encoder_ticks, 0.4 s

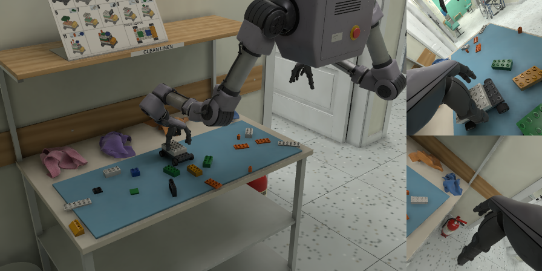R joints -26 19 140 9 -75 15, 330 -310 238, 0 0 -100, 100 0 0, 96, tips 15 -12 123, 26 105 124, 5 106 125, -16 106 122, -40 102 103. L joints 13 18 79 54 -94 -90, 434 300 82, -1 0 -100, -2 100 0, 83, tips 15 2 124, 25 -96 125, 5 -96 125, -11 -40 66, -27 -37 59. Torso joints 603. Base. Camera -948 1187 935, 72 -53 -44, -60 -80 -1
1749,2262,3636,2146,1190,2213,96,15,-12,123,26,105,124,5,106,125,-16,106,122,-40,102,103,2192,2250,2945,2667,984,1021,83,15,2,124,25,-96,125,5,-96,125,-11,-40,66,-27,-37,59,603,0,0,2048

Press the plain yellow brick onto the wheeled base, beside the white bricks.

1749,2261,3636,2145,1189,2212,96,15,-12,123,26,105,124,5,106,125,-16,106,122,-40,102,103,2074,2299,3102,2701,1097,1225,83,15,2,124,25,-96,125,5,-96,125,-11,-40,66,-27,-37,59,603,0,0,2048
